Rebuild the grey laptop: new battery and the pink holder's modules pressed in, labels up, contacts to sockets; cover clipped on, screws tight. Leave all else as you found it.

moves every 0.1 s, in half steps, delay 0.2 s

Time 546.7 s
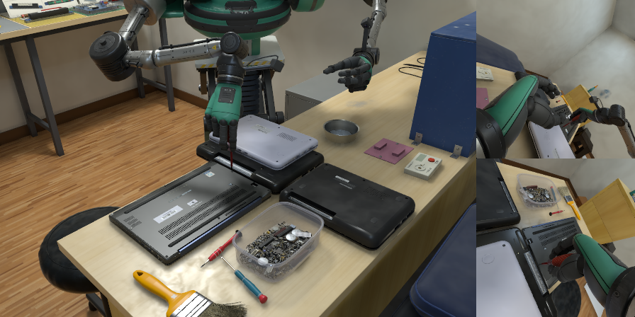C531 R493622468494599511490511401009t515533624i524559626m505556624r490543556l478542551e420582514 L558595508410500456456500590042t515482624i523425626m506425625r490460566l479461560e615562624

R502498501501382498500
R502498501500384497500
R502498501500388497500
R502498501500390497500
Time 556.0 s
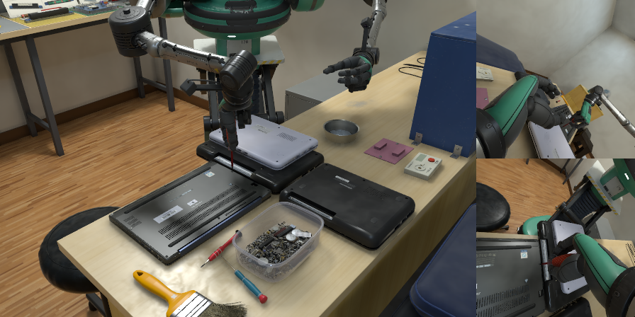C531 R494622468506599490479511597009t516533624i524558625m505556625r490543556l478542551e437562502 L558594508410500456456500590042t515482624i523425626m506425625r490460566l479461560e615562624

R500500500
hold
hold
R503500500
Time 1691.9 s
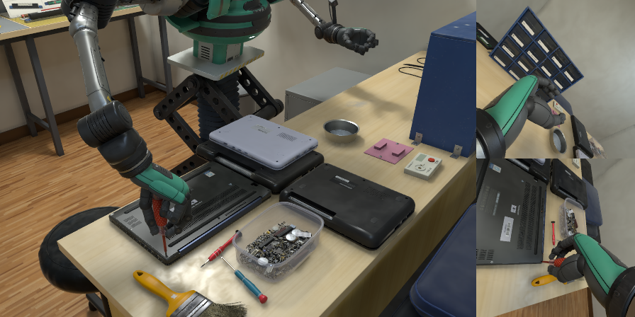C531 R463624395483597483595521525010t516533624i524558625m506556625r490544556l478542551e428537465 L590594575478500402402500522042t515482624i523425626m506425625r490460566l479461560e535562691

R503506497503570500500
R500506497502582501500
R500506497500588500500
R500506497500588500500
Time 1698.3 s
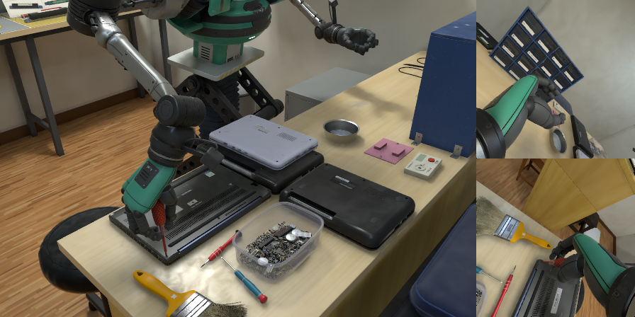C531 R462624395509597522420520444010t515533624i523558625m506556625r490544556l478542551e430542464 L590595575479500402402500521042t515482624i523425626m506425625r490460566l479461560e535562691

R499504502503588500500
R500506503503584500500
R500506503500574500500
R500504503500558500500
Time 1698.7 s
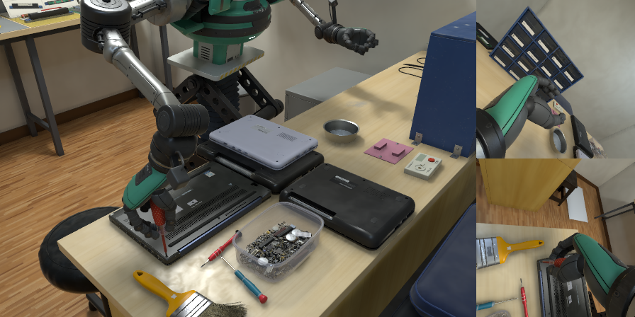C531 R462624395520597515403521490010t515532624i523558625m506556625r490544556l478542551e435550461 L590595575479500402402500521042t515482624i523425626m506425625r490460566l479461560e535562691

R500504500500534500500
hold
hold
hold
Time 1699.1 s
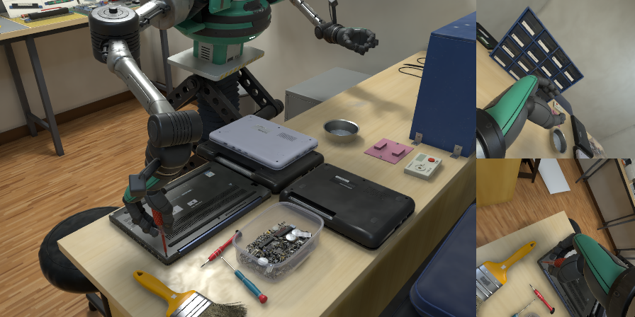C531 R462624396524597504410521537010t515532624i523558625m506556625r490544556l478542551e439554460 L590595575479500402402500521042t515482624i523425626m506425625r490460566l479461560e535562691

R501504498500506500500
R501504498500512500500
R501504498500516500500
R501504498500518500500
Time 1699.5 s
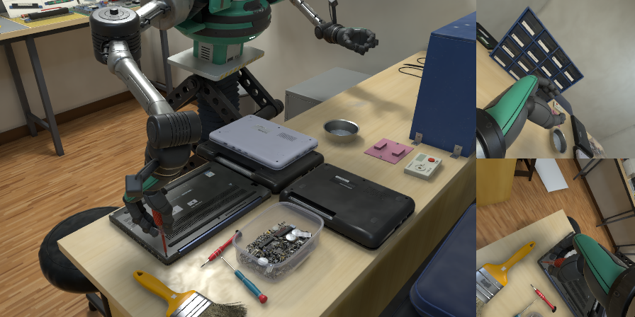C531 R462624396524597503411521541010t515532624i523558625m506556625r490544556l478542551e439555459 L590595575479500402402500521042t515482624i523425626m506425625r490460566l479461560e535562691

R501506498500520500500
R502506501500522500500
R502504501500524500500
R500504500500526500500
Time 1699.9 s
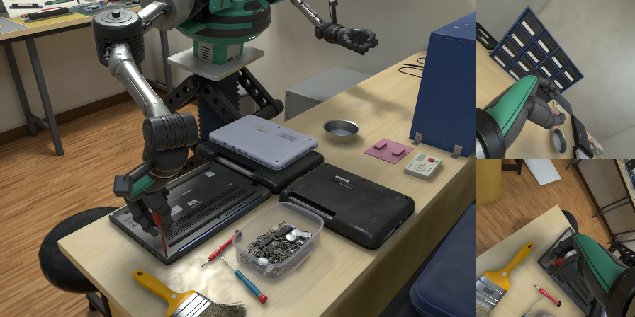C531 R462624396524597500417521552010t515532624i523558625m506556625r490544556l478542551e441556459 L590594575479500402402500521042t515482624i523425626m506425625r490460566l479461560e535562691

R501506498500528500500
R502506501500530500500
R502504501500534500500
R500504500500536500500
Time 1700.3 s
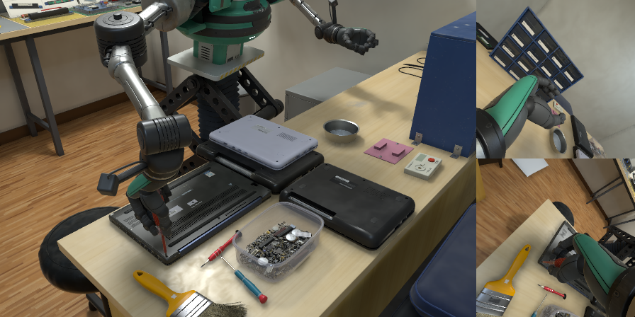C531 R462624396524597495429521567010t515532624i523558625m506556625r490544556l478542551e442557459 L590595575479500402402500521042t515482624i523425626m506425625r490460566l479461560e535562691

R502504501501536498500
R502506501501536498500
R502504501500538500500i499492497
R502504501502538501500
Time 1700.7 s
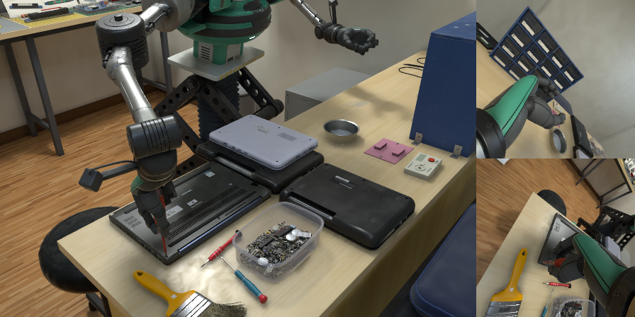C531 R462624396522597489449521583010t515532624i523558625m506556625r490544556l478542551e442558459 L590595575479500402402500521042t515482624i523425626m506425625r490460566l479461560e535562691

R502504501502536501500
R502506501500534500500
R500506500500532500500
R500504500501530498500
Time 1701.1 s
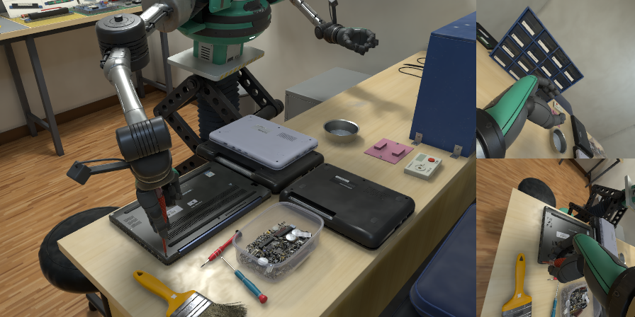C531 R462624396518597484472521594010t515532624i523558625m506556625r490544556l478542550e442558459 L590595575479500402402500521042t515482624i523425626m506425625r490460566l479461560e535562691

R502504501501528498500
R502504501500526500500
R502506501502524501500
R500506500502522501500
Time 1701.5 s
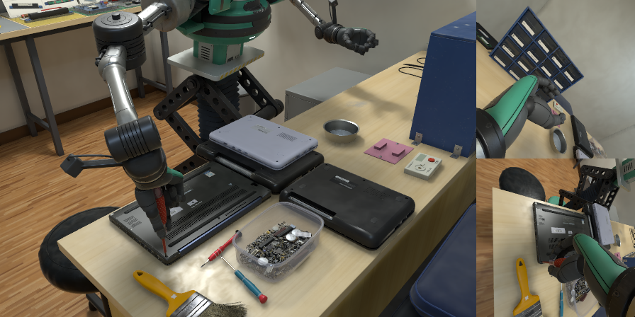C531 R462624396514597480493521597010t515532624i523558625m506556624r490544556l478542550e441557459 L590595575479500402402500521042t515482624i523425626m506425625r490460566l479461560e535562691

R500504500500514500500
hold
hold
hold
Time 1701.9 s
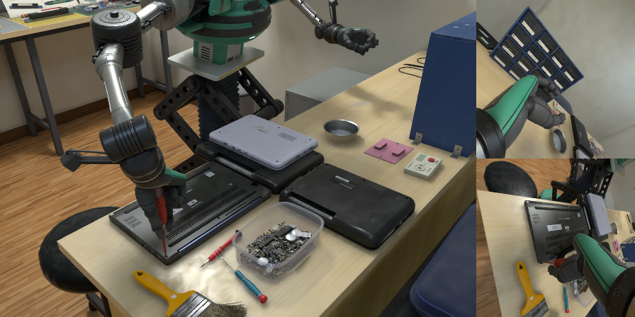C531 R462624396511597478505521598010t515532624i523558625m506556624r490544556l478542551e440556459 L590595575479500402402500521042t515482624i523425626m506425625r490460566l479461560e535562691

R500506500502502501500
R502506501502510501500
R502506501500514500500
R502504501501516498500
R502506501501518498500
